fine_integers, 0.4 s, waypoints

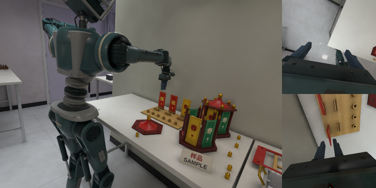R 636 -202 192, 0 0 -100, -99 15 0, 26. L 379 388 380, 1 -1 -100, 0 -100 1, 110. Base. Camera -457 -720 463, 80 54 -27, 58 -81 9
63633,-20214,19163,-20489,23736,-9,2606,37865,38796,38040,31325,-3,165,11000,0,0,0

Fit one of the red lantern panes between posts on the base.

63541,-20317,15487,-20497,23725,-18,2606,37872,38794,38037,31323,-2,163,11000,4,-3,-1
